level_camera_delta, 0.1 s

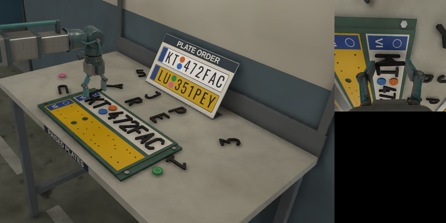R -243 667 1246, 0 100 0, 69 -1 73, 73. Camera 710, 4 51 86, 100 -7 0

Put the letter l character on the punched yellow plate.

R442500450499504500491
